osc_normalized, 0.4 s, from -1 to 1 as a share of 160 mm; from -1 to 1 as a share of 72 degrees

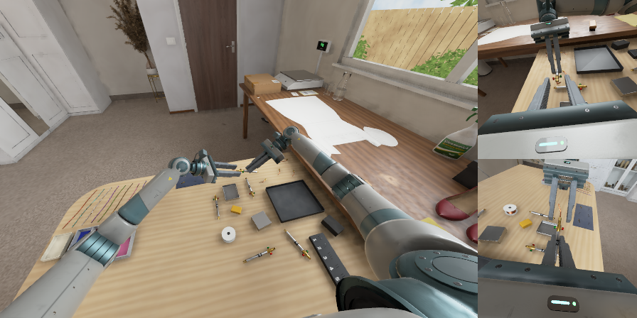R 651 -239 95, -9 83 -55, 99 11 0, 9. L 643 -168 115, 10 -89 -44, -100 -9 -3, 38. Base. Head -17 41. Camera 136 -26 654, 71 -22 -66, -29 -96 0

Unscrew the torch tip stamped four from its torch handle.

[0.000, 0.000, 0.000, 0.000, 0.000, 0.000, 1.00, 0.000, 0.000, 0.001, 0.028, -0.296, -0.151, 1.00, 0.000, 0.000, 0.000, 0.000, 0.000]
